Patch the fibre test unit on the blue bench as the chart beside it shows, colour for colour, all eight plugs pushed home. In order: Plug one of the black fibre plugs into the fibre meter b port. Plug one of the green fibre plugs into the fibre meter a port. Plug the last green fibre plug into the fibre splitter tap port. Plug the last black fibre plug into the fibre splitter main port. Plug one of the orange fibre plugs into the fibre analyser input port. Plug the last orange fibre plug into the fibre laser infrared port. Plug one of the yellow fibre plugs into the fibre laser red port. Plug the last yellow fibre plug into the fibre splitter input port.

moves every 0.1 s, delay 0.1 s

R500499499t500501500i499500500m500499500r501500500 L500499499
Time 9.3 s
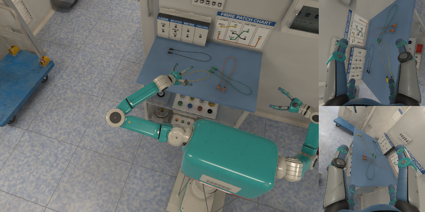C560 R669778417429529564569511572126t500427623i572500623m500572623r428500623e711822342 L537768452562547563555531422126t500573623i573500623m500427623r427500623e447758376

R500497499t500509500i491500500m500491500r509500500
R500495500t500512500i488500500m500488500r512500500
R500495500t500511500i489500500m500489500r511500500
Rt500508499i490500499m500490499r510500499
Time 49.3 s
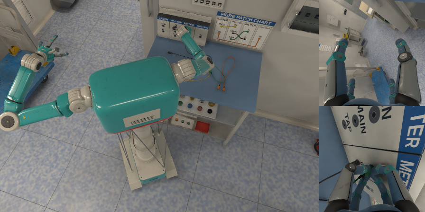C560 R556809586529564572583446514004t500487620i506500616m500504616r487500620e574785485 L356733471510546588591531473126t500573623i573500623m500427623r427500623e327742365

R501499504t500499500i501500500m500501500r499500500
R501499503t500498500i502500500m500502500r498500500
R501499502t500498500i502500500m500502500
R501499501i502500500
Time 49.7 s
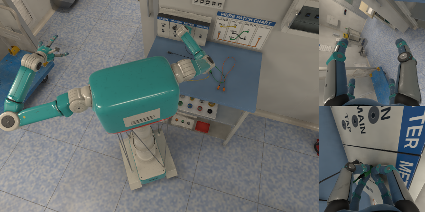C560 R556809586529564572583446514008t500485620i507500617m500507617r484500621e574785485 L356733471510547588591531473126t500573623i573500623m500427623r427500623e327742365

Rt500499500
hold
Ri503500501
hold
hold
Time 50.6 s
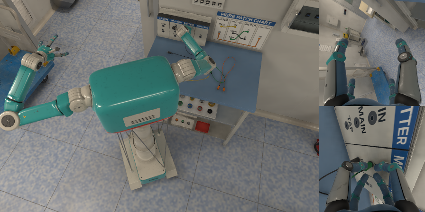C560 R555803579526565571583447517028t500476622i521500621m500517620r477500622e579784481 L356733472510547588591531473126t500573623i573500623m500427623r427500623e327742365

R520483455491491504500i505500502m500508503r497500501e540485470
R530488457488490506500
R534492461486490506500t500499500m500503501
R534495464485489505500m500502500
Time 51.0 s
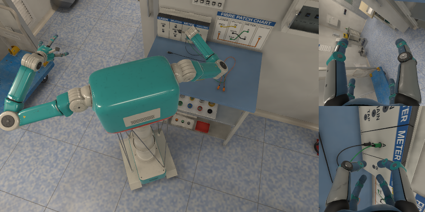C560 R563799562513575565583456534036t500475623i526500623m500524623r473500623e592779470 L356733472510547588591531473126t500573623i573500623m500427623r427500623e327742365

R535497463487488504500
R535500461489488503500
R529503466495490501500
R522505473500493499500
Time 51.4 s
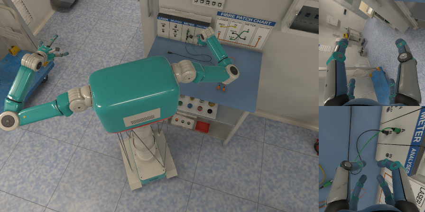C560 R578799544497585552577469555039t500474623i526500623m500526623r473500623e605770450 L356733471510547588591531473126t500573623i573500623m500427623r427500623e327742365

R518506477502494499500
R518507478502493499500
R517508478504493498500
R517509478506494498500
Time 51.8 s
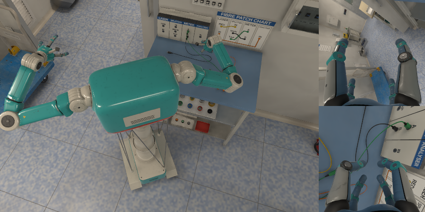C560 R586802534494583555571465561039t500474623i526500623m500526623r473500623e606772435 L356733472510547588591531473126t500573623i573500623m500427623r427500623e327742365

R516510478506495498500
R516511478506495498500
R515512478506494499500
R515512478505494499500
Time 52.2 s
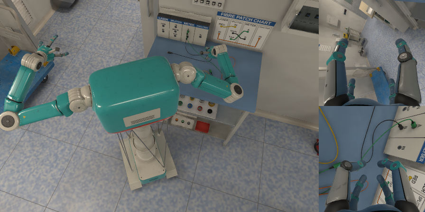C560 R592807524491578562564457564039t500474623i526500623m500526623r474500623e604774419 L356733472510547588591531473126t500573623i573500623m500427623r427500623e327742365

R515513479504495499500
R515515479504495499500
R519522474502494500500
R522528471501494500500
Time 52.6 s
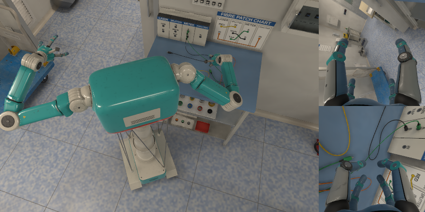C560 R597813516487575565559453566039t500474623i526500623m500526623r474500623e602774410 L356733472510547588591531473126t500573623i573500623m500427623r427500623e327742365

R519530477
R512529487
R505523496
R501515502
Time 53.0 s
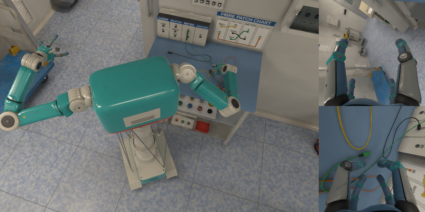C560 R604827507484574565556453568039t500474623i526500623m500526623r474500623e597776402 L356733471510547588591531473126t500573623i573500623m500427623r427500623e327742365

R499507502
hold
R500499500
hold
hold
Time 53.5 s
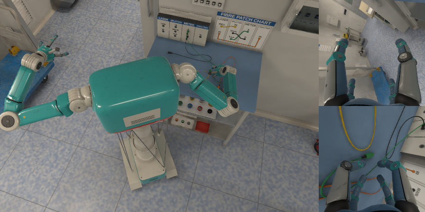C560 R604829508484575565556453568039t500474623i526500623m500526623r474500623e597778403 L356733471510547588591531473126t500573623i573500623m500427623r427500623e327742365

hold
R493502505500502500500
R486506510500504500500
R484510512500504500500
R486512511500504500500
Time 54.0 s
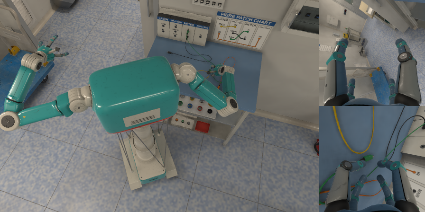C560 R600831511487575565559453566039t500474623i526500623m500526623r474500623e595781406 L356733471510547588591531473126t500573623i573500623m500427623r427500623e327742365

R491512508
R495511505t500504500i497500500m500497500r504500500
R499507502t500506498i492500497m500492497r509500497
R500505500t500502501i497500500m500497500r504500500
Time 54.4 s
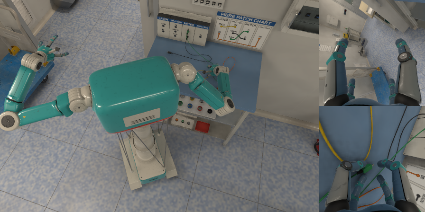C560 R597836514488575566560453564035t500477622i525500623m500525623r475500623e593785408 L356733471510547588591531473126t500573623i573500623m500427623r427500623e327742365

R501504500t500502501i496500500m500496500r504500500
R501504500t500501502i499500502r502500501
R501505500t500502502i497500501m500497501r503500501
R501505500t500502501i496500500m500496500r504500500
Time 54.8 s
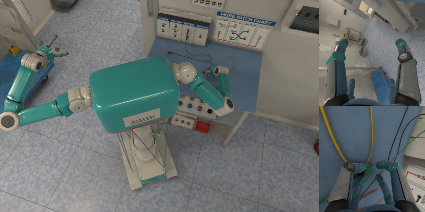C560 R597837514488574566560453564024t500483622i521500623m500520623r481500622e593785408 L356733471510547588591531473126t500573623i573500623m500427623r427500623e327742365

R501505500i495500500r503500501
R501505501t500496501i495500500m500495500r498500501
Ri495500500m500496500
Rm500496500
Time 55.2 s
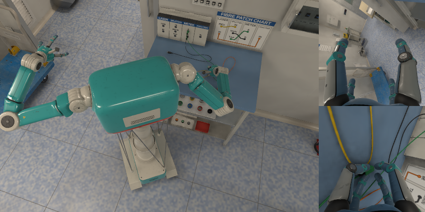C560 R597837514488574566560453564018t500485622i516500623m500516623r484500623e593785408 L356733471510546588591531473126t500573623i573500623m500427623r427500623e327742365

R501505500t500507498i487500493m500488494r513500494
Rt500516491i475500482m500476483r526500483
R501502500t500524484i468500472m500469473r535500472
R500491501t500522485i473500477m500475479r534500473
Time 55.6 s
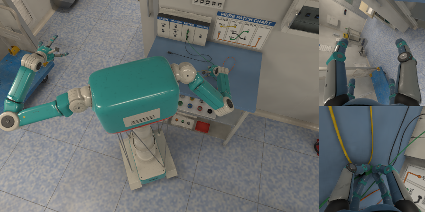C560 R597837514488574566560453564005t500487621i507500619m500506618r485500622e593785408 L356733471510547588591531473126t500573623i573500623m500427623r427500623e327742365

R497478503t500521486i475500480m500479483r534500474
R487464508500502500500t500517488i478500484m500482486r531500477
R477458513500503500500t500512493i485500490m500488492r525500484
R475467516500504500500r525500485
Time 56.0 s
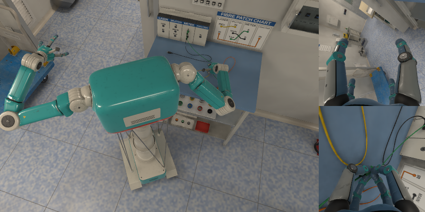C560 R593827516490575566562453563002t500489620i506500618m500504617r485500622e595784410 L356733471510547588591531473126t500573623i573500623m500427623r427500623e327742365

R477480516500504500500i485500491m500489492
R478486515501504500500
R477487515501504500500
R476489515500505500500t500512493i486500491m500489493r524500485
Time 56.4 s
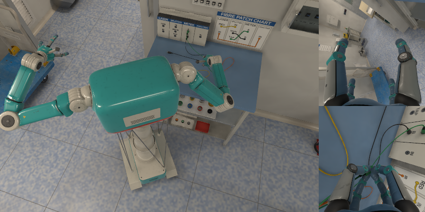C560 R583818524494574567565452559003t500488621i506500618m500505617r485500622e593789418 L356733471510547588591531473126t500573623i573500623m500427623r427500623e327742365

R476491516500505500500m500490493r523500486
R476493516500505500500i487500491
R475493516500505500500t500511494i487500492
R475494516500506500500m500490494r522500487
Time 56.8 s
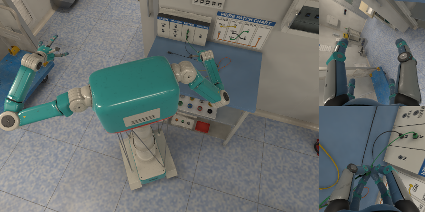C560 R573815531499574567569452554003t500488621i506500619m500505618r485500622e589795429 L356733472510547588591531473126t500573623i573500623m500427623r427500623e327742365

R475495516500506501500
R475495516500506501500
R476495516500505500500
R476496516500505500500t500510494i488500492m500492494r521500488
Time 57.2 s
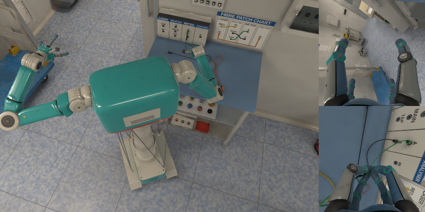C560 R564813538504574567574453549004t500488621i506500619m500505618r485500622e584799438 L356733472510547588591531473126t500573623i573500623m500427623r427500623e327742365

R475496516500506500500
R475496516500506500500i489500493m500492495
R475497516500506500500r520500488
R475498516500506500500
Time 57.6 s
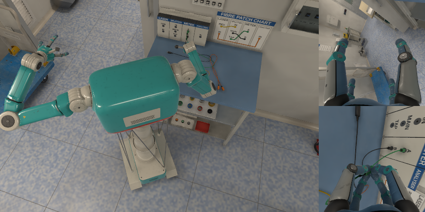C560 R552812546510574566578452541004t500488621i506500619m500505618r485500623e574803453 L356733472510547588591531473126t500573623i573500623m500427623r427500623e327742365

R475499516500505500500e480502525
R476499517500505501500
R476499517500505501500
R477501518500505500500
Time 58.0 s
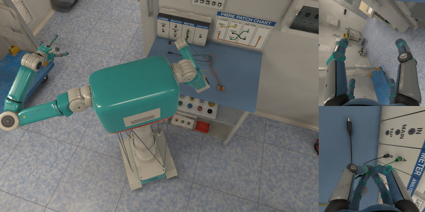C560 R543812553515574565580453536004t500488621i506500619m500505618r485500623e567804462 L356733472510547588591531473126t500573623i573500623m500427623r427500623e327742365

R479504520500505500500
R481506521500505500500
R481507522500505500500
R482515530500505500500
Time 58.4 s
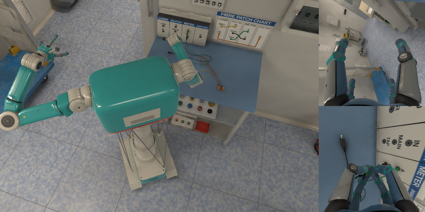C560 R533814563521575563583452529004t500488621i506500619m500505618r485500623e554803473 L356733472510547588591531473126t500573623i573500623m500427623r427500623e327742365

R485523538500505501500e478490524
R492525537t500511494i487500492m500491494r522499487
R499522529t500513493i485500490m500488492r524499485
R503517519t500515491i483500488m500486490r527499483
